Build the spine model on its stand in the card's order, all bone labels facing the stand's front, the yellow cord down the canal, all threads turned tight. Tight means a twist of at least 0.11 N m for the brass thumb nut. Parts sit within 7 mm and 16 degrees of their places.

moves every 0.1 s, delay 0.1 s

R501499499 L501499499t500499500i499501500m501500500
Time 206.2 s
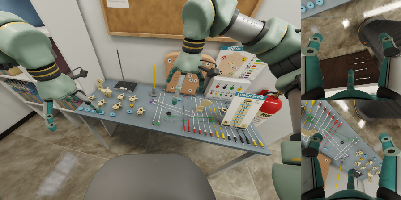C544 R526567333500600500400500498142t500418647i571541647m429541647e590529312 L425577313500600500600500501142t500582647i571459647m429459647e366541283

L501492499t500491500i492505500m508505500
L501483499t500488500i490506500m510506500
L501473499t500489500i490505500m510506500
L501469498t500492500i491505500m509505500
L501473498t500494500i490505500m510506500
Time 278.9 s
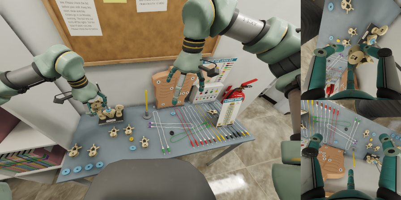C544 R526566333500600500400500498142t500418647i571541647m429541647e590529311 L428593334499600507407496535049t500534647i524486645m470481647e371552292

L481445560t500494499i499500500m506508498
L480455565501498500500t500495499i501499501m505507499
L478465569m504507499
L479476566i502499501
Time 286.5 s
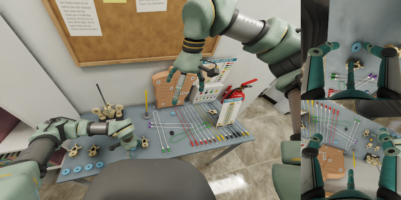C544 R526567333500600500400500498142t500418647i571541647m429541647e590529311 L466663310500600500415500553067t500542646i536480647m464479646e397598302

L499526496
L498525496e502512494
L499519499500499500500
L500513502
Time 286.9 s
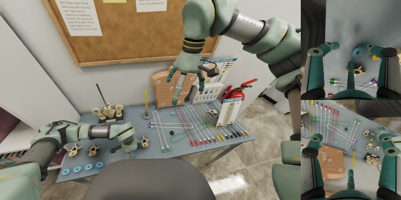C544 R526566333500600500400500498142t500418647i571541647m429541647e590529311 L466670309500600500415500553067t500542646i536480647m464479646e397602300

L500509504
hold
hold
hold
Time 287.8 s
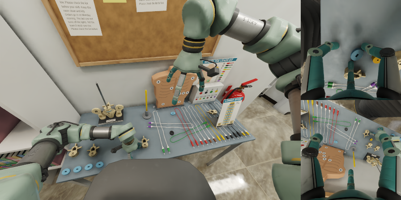C544 R526566333500600500400500498142t500418647i571541647m429541647e590529311 L466673311500600500415501553061t500536646i535480647m466480646e397603300

Lm504502500
Li495502500m504502500
Li495502500m503502500
Lt500497499i495503499m504503499
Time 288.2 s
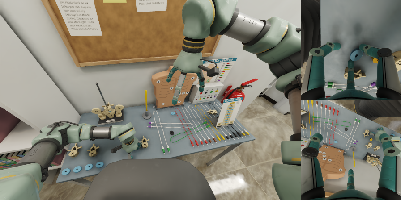C544 R526566333500600500400500498142t500418647i571541647m429541647e590529311 L466673311500600500415501553054t500533646i532482647m470482646e397603300

Lt500488496i486508495m514509495
Lt500481493i479513491m523514490
L499493499t500484495i483510493m519513492
L498480500t500487496i493504498m513514494
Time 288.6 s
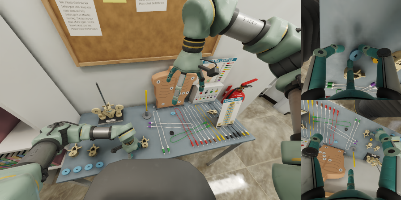C544 R526566333500600500400500498142t500418647i571541647m429541647e590529311 L466673311500600500415500553039t500529645i519489643m475482645e397603300

L494462506t500491498i505497503m503515497
L487446515t500494499i510494505m499513499
L481435523500499500500t500495499i510494505m498511500
L476429529500498500500t500496499i508495503m499507500
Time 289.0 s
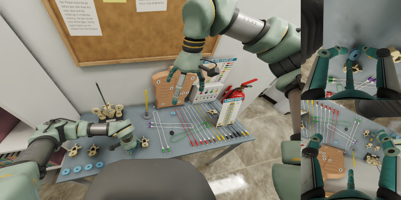C544 R526566333500600500400500498142t500418647i571541647m429541647e590529311 L464664312500600500415500553037t500530646i516491642m475482646e395598302

L474427531500496500500t500497499i506496502m501505499
L473426532500496501500i505497501m502503499
L473427531500495501500t500498499i504498501m502503499
L474426532500495500500i503498501
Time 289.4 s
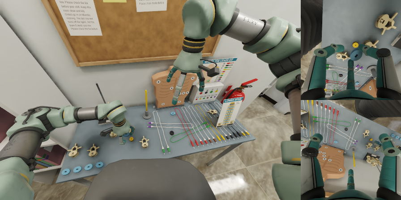C544 R526566333500600500400500498142t500418647i571541647m429541647e590529311 L457642322500600501413500550046t500531647i525486646m471483647e388582304

L473427532500494500500t500499500m502502500
L473427533500494500500i502499500
L472428534500494500500
L471429535500494500500m501502499
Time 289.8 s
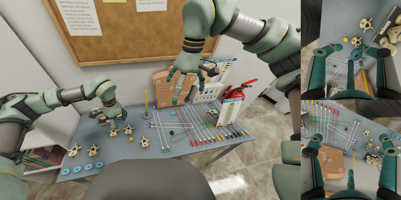C544 R526566333500600500400500498142t500418647i571541647m429541647e590529311 L448619333500600501410500544049t500531647i527484646m471483647e384566304

L469431537500494500500
L467433538500494500500
L466436541500494501500
L464439544500495501500m502502499
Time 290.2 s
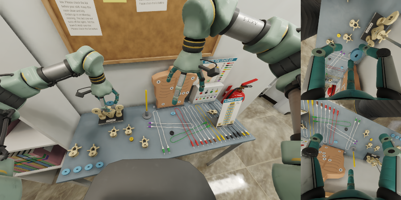C544 R526566332500600500400500498142t500418647i571541647m429541647e590529311 L438598345500600500408500538049t500531647i528484646m471483647e382551303

L461445547500496501500t500497499i499501500m503503499
L458452551501497500500
L459463549501498500500m504503499
L463475543501498500500
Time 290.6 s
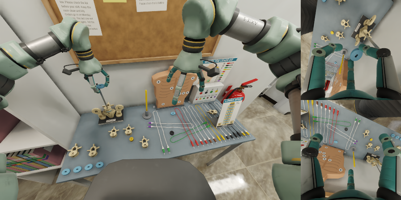C544 R526566332500600500400500498142t500418647i571541647m429541647e590529311 L426580360500600499406500534048t500531647i528484646m471483646e386537304

L472486531m503503500
L483494518m502503500
Lt500498500i501499500
Lm501502499
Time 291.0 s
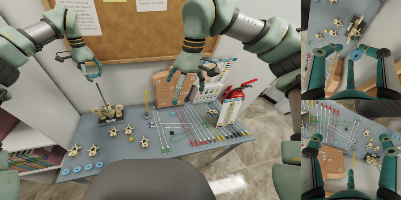C544 R526566332500600500400500498142t500418647i571541647m429541647e590529311 L416574371501600500405501532048t500531647i527484646m471483647e393532306

L500498499501500501500
Lt500499499
L501501498
L502512497499501500500m501502500
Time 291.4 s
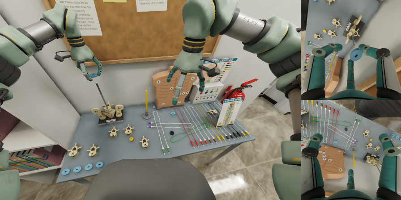C544 R526566332500600500400500498142t500418647i571541647m429541647e590529311 L416574372500600500405500532049t500531647i528484646m471482647e393531307

L501524496498502500500t500497500i499501500m503503500
L501528496t500493499i494503499m507506498
L500526497t500493498i493504498m509506497
L501521498499501500500t500494498i495503499m507506498
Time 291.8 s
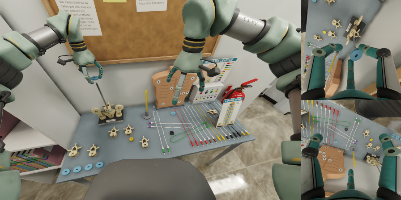C544 R526566332500600500400500498142t500418647i571541647m429541647e590529311 L416579372500600499406500534047t500531647i527484646m471483647e392535307

L501519498500500500500t500496499i499500500m504505499
L501517497504500501500t500497499i503498501m502506499
L501516496509500501500t500498499i504498501m502505499
L501514496515500503500t500498500m501504500
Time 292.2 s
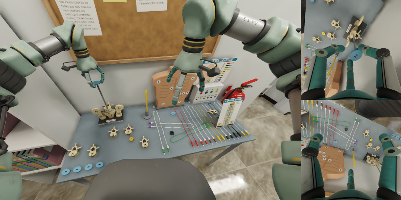C544 R526566332500600500400500498142t500418647i571541647m429541647e590529311 L416586372499600499406500534044t500530647i523486645m472482647e390539307

L500512496521500503500i503499501
L501509496524500504500t500499500m500503500
L501507496525500504500t500504500i502499501m499499500
L501505496524500504500t500504500
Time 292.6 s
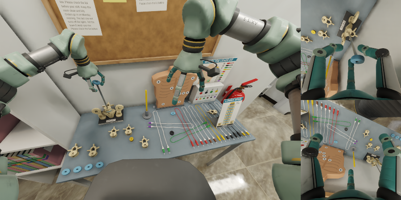C544 R526566332500600500400500498142t500418647i571541647m429541647e590529311 L416591371496598518406490533044t500528646i527485646m473485647e381546301

L501505496521500503500
L502506497514500502500
L502508498506500501500
L501516499498500500500
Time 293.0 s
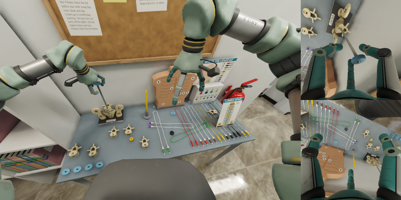C544 R526566332500600500400500498142t500418647i571541647m429541647e590529311 L416593371492591541407479530048t500532646i528484647m472484647e374551296

L501527500492500499500
L501544500
L501559499495501499500
L500570498
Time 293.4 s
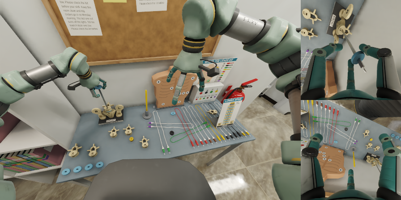C544 R526566333500600500400500498142t500418647i571541647m429541647e590529311 L416600372493593537407481530048t500532646i528484647m472484647e375555297

L500574498
L500574498
L501570498
L501558498
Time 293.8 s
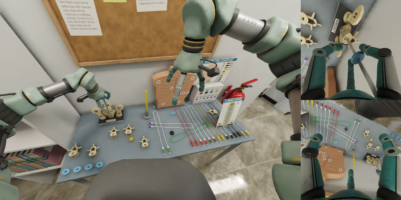C544 R526566332500600500400500498142t500418647i571541647m429541647e590529311 L416623371493593535407482531048t500532646i528484647m472484647e375567296

L501543498
L501524498
L501511498
hold
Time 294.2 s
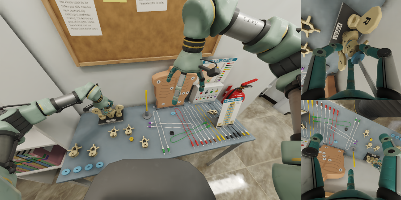C544 R526566332500600500400500498142t500418647i571541647m429541647e590529311 L416640371493593535407482531048t500532646i528484647m472484647e376577295

hold
hold
hold
Lt500504500i504498500m497498500
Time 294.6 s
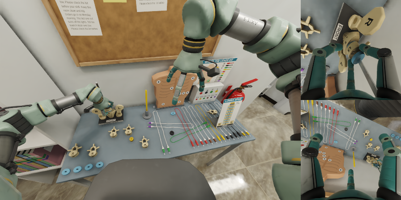C544 R526566332500600500400500498142t500418647i571541647m429541647e590529311 L416641371494593535407482531048t500532646i528484647m472484647e376577295

Lt500509500i508495500m492495500
hold
Lm495497500
Lt500502500
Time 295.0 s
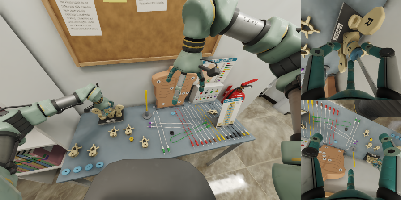C544 R526566332500600500400500498142t500418647i571541647m429541647e590529311 L416641371494593535407482531062t500540647i534481647m466480647e376577295

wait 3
L501497498
L502491489
L506486477
L518490464496500499500
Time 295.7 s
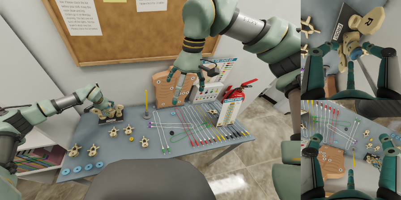C544 R526566332500600500400500498142t500418647i571541647m429541647e590529311 L416640371494593535407482531066t500541647i536479647m464479647e376577295

L532501455491500499500
L546515453483501498500
L554526454478502497500
L558532457476503496500
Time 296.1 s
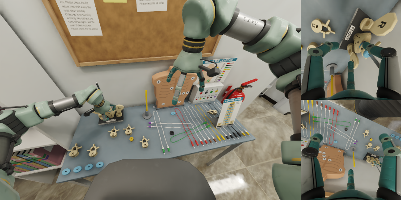C544 R526566333500600500400500498142t500418647i571541647m429541647e590529311 L424640359495596528407485533066t500541647i536479647m464479647e375576295

L559536458477503496500
L558536458483503497500
L556535460490503498500
L549530464
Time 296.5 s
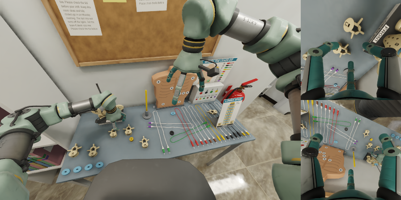C544 R526566333500600500400500498142t500418647i571541647m429541647e590529311 L442651344499600504407497538066t500541647i536479647m464479647e385583301

L540524471
L526515481
hold
L504502496500500500500
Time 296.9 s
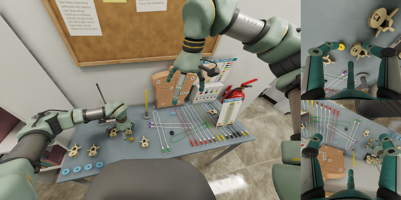C544 R526566332500600500400500498142t500418647i571541647m429541647e590529311 L455660335500600501408499540066t500541647i536479647m464479647e393590304

L501500498
hold
hold
L499511499
L499523500499501499500
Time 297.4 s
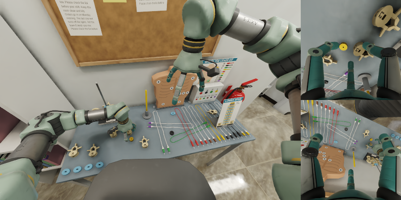C544 R526566333500600500400500498142t500418647i571541647m429541647e590529311 L457661334500600500408499540066t500541647i536479647m464479647e394591304

L499527500
L499523500
L499515502
L499511504
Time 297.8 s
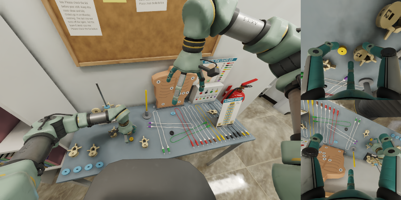C544 R526566333500600500400500498142t500418647i571541647m429541647e590529311 L456668334500600499408501540066t500541647i536479647m464479647e395595303

L499507508
L499504510
L499501508
hold
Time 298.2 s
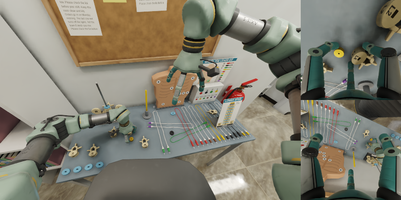C544 R526566333500600500400500498142t500418647i571541647m429541647e590529311 L456671336500600499409501540066t500541647i536479647m464479647e396597303

hold
hold
hold
Lt500495500i495503500m504503500
hold
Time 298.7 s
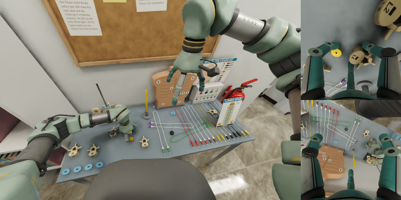C544 R526566332500600500400500498142t500418647i571541647m429541647e590529311 L456671338500600499408501540066t500541647i536479647m464479647e396597303

Lt500495500m505503500
Lt500495500i495503500m505503500
Lt500495500i495502500m505503500
Lt500495499i493504498m507504498
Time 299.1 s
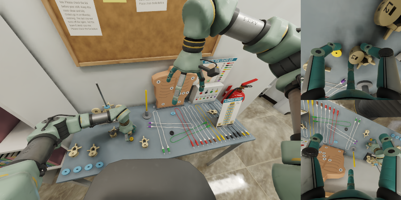C544 R526566332500600500400500498142t500418647i571541647m429541647e590529311 L456671338500600499408501540055t500536647i530483647m469482647e396597303

Lt500486496i483510493m518511493
Lt500478491i475515487m527518486
L500492499t500481493i482510491m522517489
L499479500t500482494i492504497m515519492
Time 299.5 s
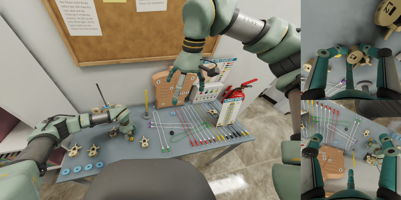C544 R526566332500600500400500498142t500418647i571541647m429541647e590529311 L456671338500600499408501540035t500532646i512494639m478479645e396597303

L494460502501500500500t500487497i503498503m507519496
L487442505t500490498i507495505m503517498e484462507
L480430507502499501500t500492498i509494504m501514498
L476423509t500494498i508496503m501511498
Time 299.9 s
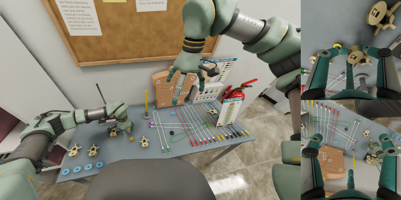C544 R526566332500600500400500498142t500418647i571541647m429541647e590529311 L454659339500600500408500540039t500533647i515491642m474481647e394591304

L473421509502498501500t500495499i506497502m502508499
L473420510502498501500i505498502m503506499
L473419510503498501500i502499501m505507499
L473419511503498501500t500494498m506508498
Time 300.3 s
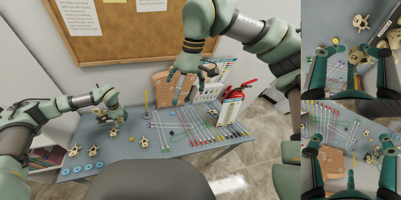C544 R526567332500600500400500498142t500418647i571541647m429541647e590529311 L445635342499600503408498538047t500534647i522487645m470482647e386575304

L473419511503497501500
L472420512503497501500m505507498
L472421515503497500500
L471422518t500493498i498501499m506508497
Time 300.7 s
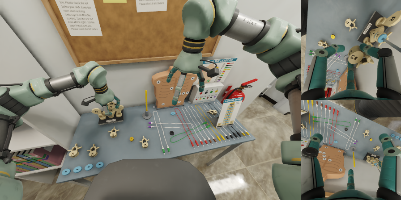C544 R526567332500600500400500498142t500418647i571541647m429541647e590529311 L437610346498600506407496536047t500534647i523487645m471482647e381560302

L470424522502498500500m507509497
L469426527501498500500i498501499
L468432534t500492498i498501499m508510497
L468440543500498500500
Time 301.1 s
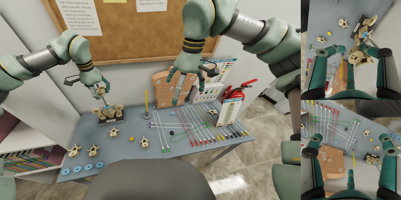C544 R526566332500600500400500498142t500418647i571541647m429541647e590529311 L427587354499600508406496534045t500534647i521488644m471482647e379545300

L470452547
L475467546
L482481535
L490491521
